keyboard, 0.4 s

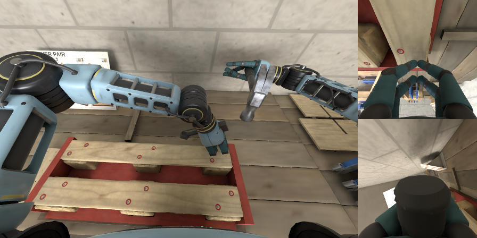R 206 263 480, -93 0 36, -12 95 -30, 0, tips 18 24 127, 19 33 141, -19 8 139, -19 -10 140. L 140 400 207, 49 87 -3, 5 1 100, 0, tips 19 7 131, 19 -7 131, -19 -8 131, -19 8 131. Base. Head 0 50. Camera 517, 0 77 63, 100 0 0

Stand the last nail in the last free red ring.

R> thumb 1 0 0 middle 0 -2 -1 L> d2 f5 k1
